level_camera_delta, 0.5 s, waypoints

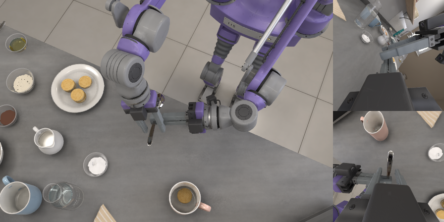R -49 803 238, 22 94 -27, -97 24 3, 38. L -46 814 265, -98 22 4, -17 -86 49, 1. Camera 951, -2 94 34, 100 2 0

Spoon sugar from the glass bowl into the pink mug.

R495477511501501499500 L500500500467508502499
